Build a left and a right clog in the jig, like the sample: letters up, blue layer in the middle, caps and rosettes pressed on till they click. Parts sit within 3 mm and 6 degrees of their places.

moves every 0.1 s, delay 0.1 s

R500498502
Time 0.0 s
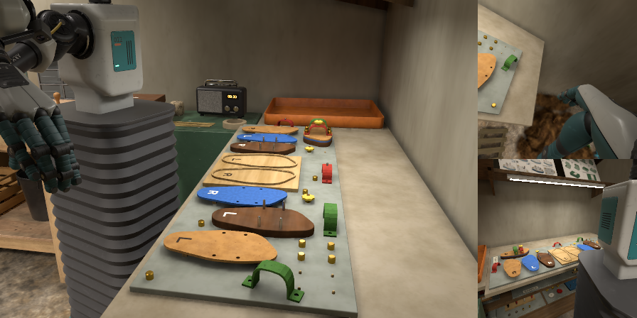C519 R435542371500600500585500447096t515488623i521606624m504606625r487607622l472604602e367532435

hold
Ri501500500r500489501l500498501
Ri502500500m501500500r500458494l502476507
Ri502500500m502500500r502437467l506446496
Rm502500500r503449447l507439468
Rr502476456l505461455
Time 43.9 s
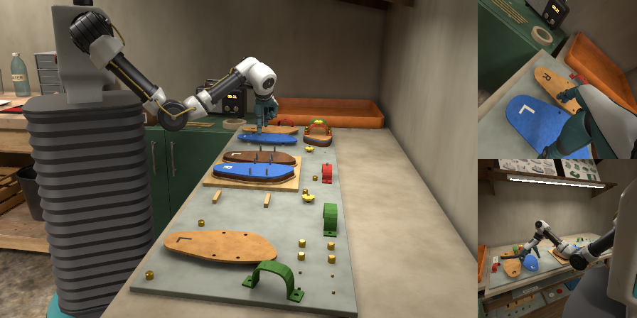C519 R521589600501600501519499598096t515488623i524604625m507606626r490540566l479539559e445568564

R495517502t500498500i500502500r500500501l500500501
R498512500r500500501l500500501
hold
hold
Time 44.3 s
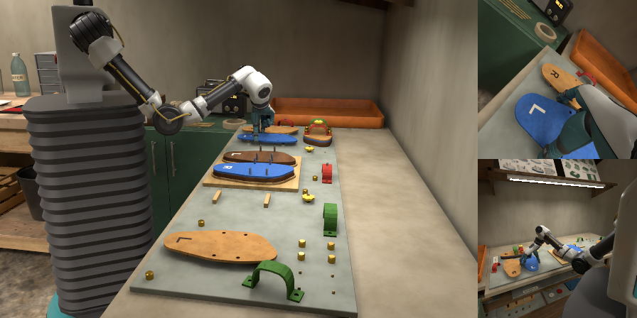C519 R518597601500600501520499598096t515490624i524603625m507604626r490540566l479539560e442571564

R499498501
hold
Rt500508501i500497500m500496500
Ri500497500
Ri500498500m500496500
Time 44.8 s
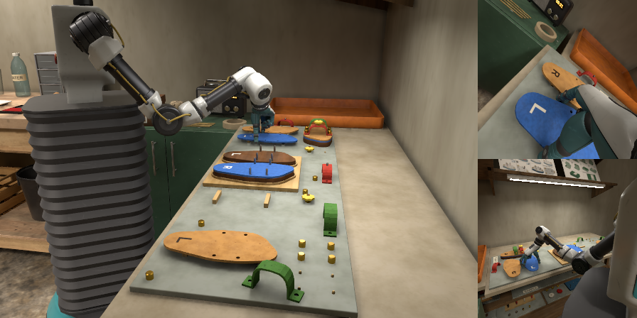C519 R518597601500600501520499598092t515494624i523599626m506602626r490540566l478539559e441572564

Rt500499500i500506498m500496499
Rm500501499
Rt500509501i500503499m500499500r500500499
Rt500518502i500498501m500496501r500500497l501500497
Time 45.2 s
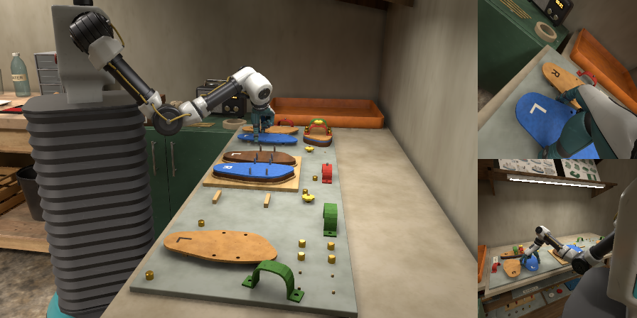C519 R518597601500600501520499598091t515495624i523599626m506601625r490540566l478539559e441572564

Rt501521502i500495501m500491501
Rt501517501i500494501m500489500r500500497
Rt500515501m500487501r500500497l501500497
Rr500500497
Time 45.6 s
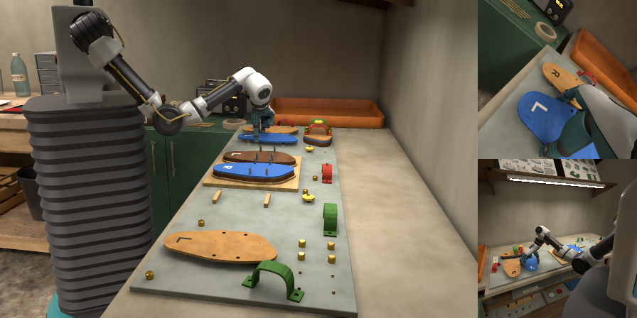C519 R518597601500600501520499598086t515499625i523599626m507601625r490540563l479539557e441572564

Rr500500497
Rr500500497l500500498
R499497501
R499492501
R499485500r499501498l500501499
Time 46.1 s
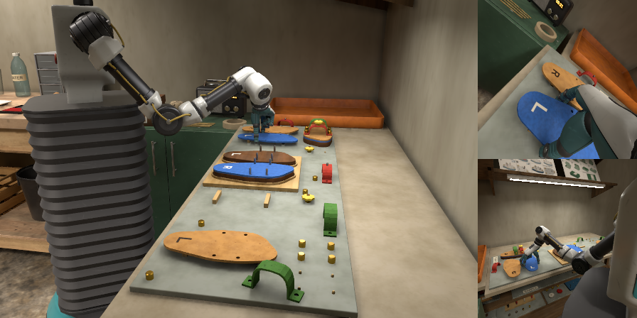C519 R518597601500600501520499598086t515499625i523598626m507601625r491540559l479539553e441572564

R499480500
R499479500
R499485501m499489500r500501499l500501499
hold
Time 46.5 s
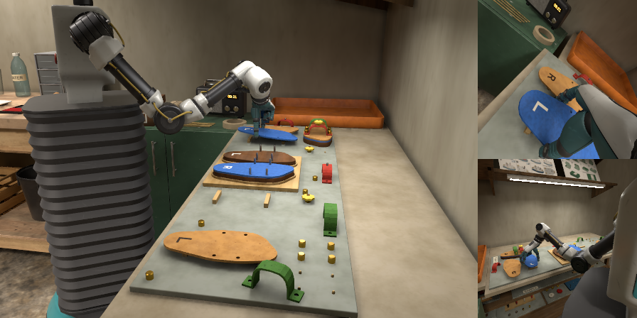C519 R518590601501600501520499598086t515499625i523598626m507601626r490540557l479540552e443570564

hold
R499498500t499516501r500502499l500501499
hold
R498497496
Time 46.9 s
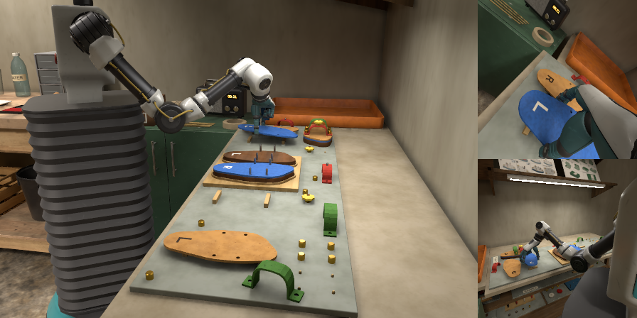C519 R518589601500600501520499598086t515499625i523598626m506601626r490542556l478542551e444570564

R496496488
R495494476500500499500
R493492464500500498500
R492491455499499497500
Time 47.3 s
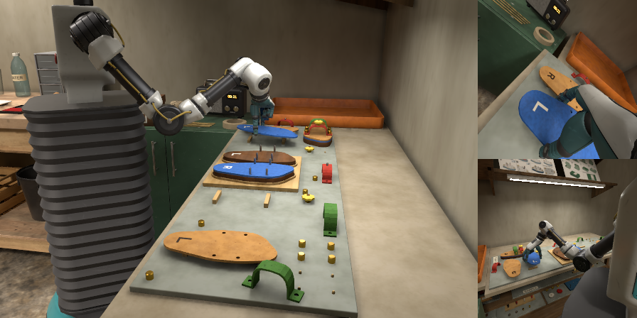C519 R517588594501600501520499598086t515499625i523598626m506601625r490543556l478542551e443571560

R490490450
R490490449500499498500
R491490448500499498500
R491492449499499498500
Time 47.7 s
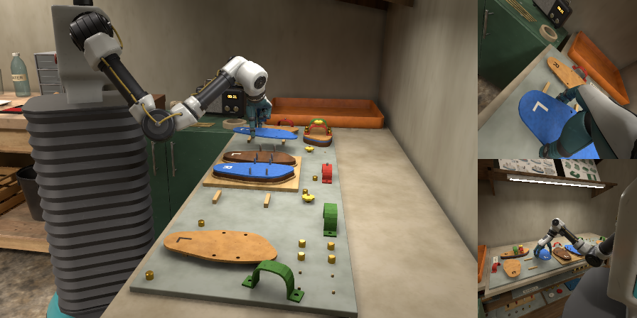C519 R514585575505600501519499598086t515499625i523598626m506601625r490543556l478542551e440570538

R490494448499499497500
R490496450
R491498451500499498500
R493499459500499498500
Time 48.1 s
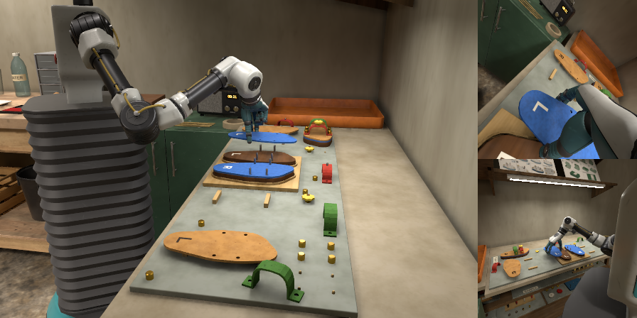C519 R510584555508600500518499598086t515499625i523598626m506601625r490543556l478542551e434561510

R494499469
R496498482
hold
hold
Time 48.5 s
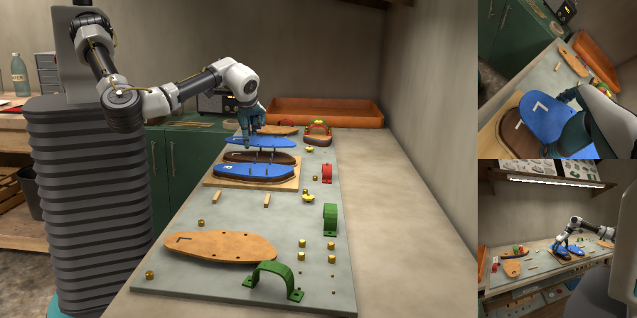C519 R508584543509600500517499599086t515499625i523598626m506601625r490543556l478542551e428548494

hold
hold
R498501495499500499500
R497502489
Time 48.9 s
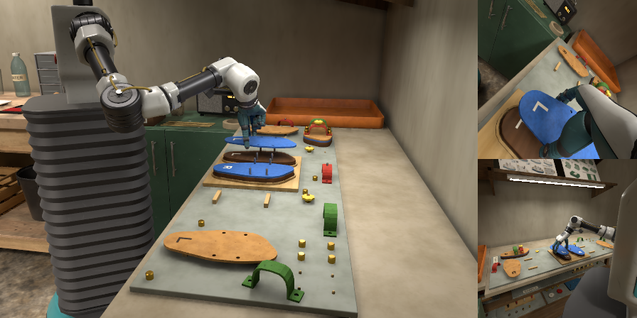C519 R508584543509600500517499599086t515499625i523598626m506601625r490543556l478542551e428547494

R497503485500500499500
R497502487
R498502492500501499500
R499502497
